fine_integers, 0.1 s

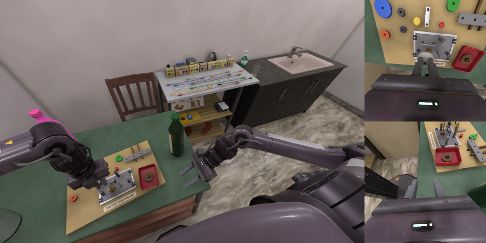R 321 -131 91, 1 77 -64, 100 -1 0, 40. L 427 177 111, 0 0 -100, 9 -100 0, 15. Base. Camera 128 -33 670, 62 -27 -73, -40 -92 0
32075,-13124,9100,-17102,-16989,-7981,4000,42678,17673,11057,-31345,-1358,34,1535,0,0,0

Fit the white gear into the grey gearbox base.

32074,-13139,9127,-17100,-16992,-7989,4000,42972,14249,10997,-31390,-1363,14,880,2,0,-2
